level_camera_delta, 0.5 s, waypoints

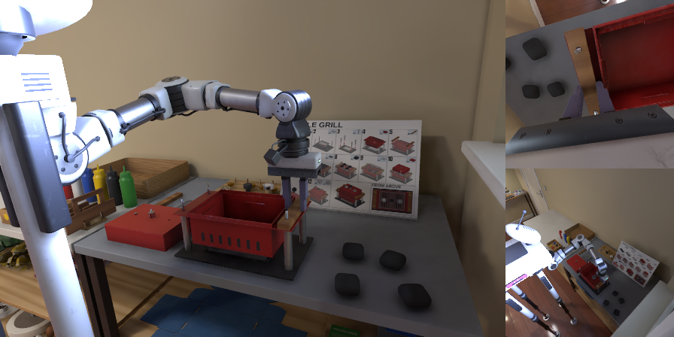R 81 287 676, 1 100 0, -91 1 41, 25. Base. Camera 423, -2 28 96, 100 6 0

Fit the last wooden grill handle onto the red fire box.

R496482505500500500515 B500500500
